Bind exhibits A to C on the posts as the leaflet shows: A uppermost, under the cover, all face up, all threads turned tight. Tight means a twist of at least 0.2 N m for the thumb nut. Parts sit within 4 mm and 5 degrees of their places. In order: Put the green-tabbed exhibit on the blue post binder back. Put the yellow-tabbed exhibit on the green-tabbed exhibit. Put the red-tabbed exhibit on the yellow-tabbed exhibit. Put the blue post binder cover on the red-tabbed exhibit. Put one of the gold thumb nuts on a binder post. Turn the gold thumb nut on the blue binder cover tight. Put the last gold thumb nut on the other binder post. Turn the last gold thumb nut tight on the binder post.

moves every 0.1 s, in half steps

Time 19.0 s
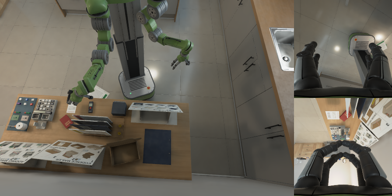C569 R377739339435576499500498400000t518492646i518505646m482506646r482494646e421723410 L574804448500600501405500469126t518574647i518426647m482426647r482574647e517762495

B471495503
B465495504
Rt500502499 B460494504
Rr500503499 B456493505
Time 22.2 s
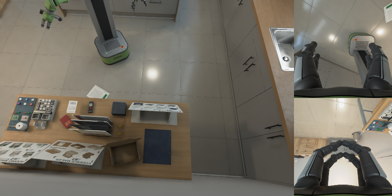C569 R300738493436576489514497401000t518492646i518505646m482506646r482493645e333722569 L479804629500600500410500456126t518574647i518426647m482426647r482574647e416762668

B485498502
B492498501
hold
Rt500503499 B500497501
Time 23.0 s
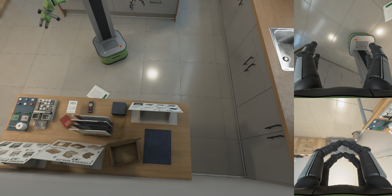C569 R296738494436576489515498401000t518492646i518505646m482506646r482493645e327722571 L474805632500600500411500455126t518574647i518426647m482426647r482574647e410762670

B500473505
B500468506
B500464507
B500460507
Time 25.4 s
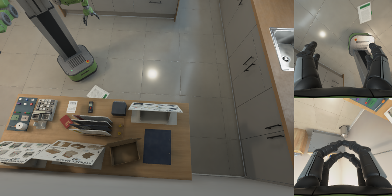C569 R207738409440576477533498406000t518492646i518505646m482506646r482493645e226722493 L356804578500600500421500439126t518574647i518426647m482426647r482574647e289762605

B501443511
B500445510
B500449509
B500452509
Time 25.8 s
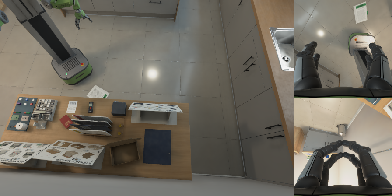C569 R196738396440576476535498406000t518492646i518505646m482506646r482493645e211722478 L341804568500600500422500437126t518574647i518426647m482426647r482574647e271762592

B500456508
B500460508
B500464507
B500468506
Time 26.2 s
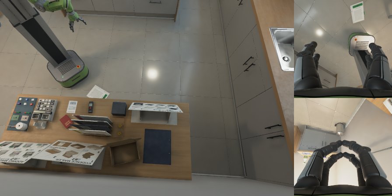C569 R186738383441576474538498407000t518492646i518505646m482506646r482493645e200722467 L326804559500600500424500435126t518574647i518426647m482426647r482574647e257762583

B500472505
B500477504
B500482504
B500487503
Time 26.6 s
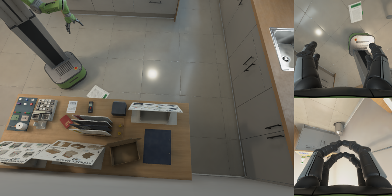C569 R181738377441577474539498408000t518492646i518505646m482506646r482493645e194722460 L320804555500600501425500434126t518574647i518426647m482426647r482574647e249762577

B500491502
R503496506m500497498
hold
Rr500503499
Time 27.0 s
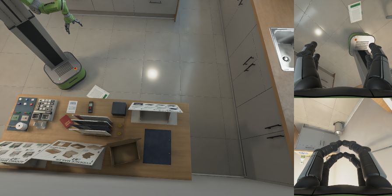C569 R181738376441576473539498408000t518492646i518505646m482506646r482493645e192722459 L319804554500600500425500434126t518574647i518426647m482426647r482574647e247762575

hold
hold
hold
R517524503510488503500 L499498486507516495500
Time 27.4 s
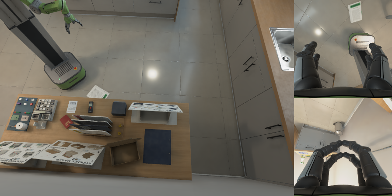C569 R181738376441576473540498408000t518492646i518505646m482506646r482493645e192722459 L319804554500600501424501435126t518574647i518426647m482426647r482574647e247762575

R540552507518472508500t500497499i500502500m500503500r500497500 L502496469514536492500
R567582515529456514500t500487500i500515501m500515501r500485501 L505492450523556488500
R584602523537446516500t500480500i500524501m500523501r500477501 L505490436530572485500
R593616530540440518500t500483501i500522501m500521501r500479501 L502488425533580482500
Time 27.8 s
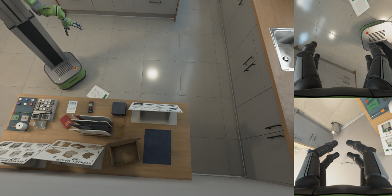C569 R193754379442577472562519424020t518480646i518516646m482518646r482482646e197730462 L320803545511598514407515467126t518574647i518426647m482426647r482574647e250765574

R590616536539440516500i500513500m500512500r500488500 L497486420532582484500
R587616541536442509500r500496500 L491486419530584487500
R584614546534444505500m500501500 L488490420528584491500
R584612550532448500500 L488498424528584495500
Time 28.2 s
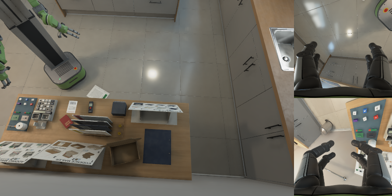C569 R215782387449580469585542470042t518471647i518529647m482530647r482470646e201740469 L319800526535591523411525538126t518574647i518426647m482426647r482574647e252769569

R584610555529452494500t500501500m500499500r500501500 L490504430531584499500
R585608558528458484500i500499500 L495516437531584506500
R583608561526462478500 L500526444530584512500
R582602566526468471500 L506536457529582519500
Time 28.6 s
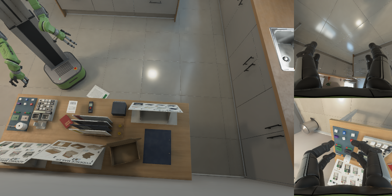C569 R233805400467591473593535505041t518472647i518528647m482529647r482471646e203747474 L319804513543588519450506586126t518574647i518426647m482426647r482574647e253772564

R578600573526472467500m500499500r500501500 L512544470527582525500
R577598579524474463500 L521550484524582530500
R578596581522476462500 L526556494521580533500
R575594587520476461500 L528560507514580536500
